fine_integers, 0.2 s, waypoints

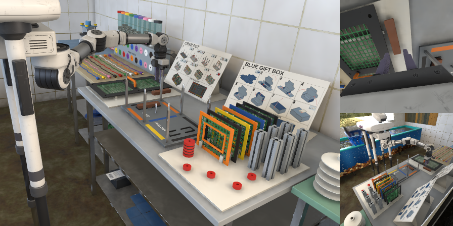R 862 241 901, 0 0 -100, 2 -100 0, 37. Base. Camera 1 -1107 1405, 53 75 -41, 83 -55 6
86154,24094,90139,31391,318,-18,3678,0,0,0

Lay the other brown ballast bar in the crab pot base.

86202,24443,83399,31398,172,7,3678,-64,-22,0
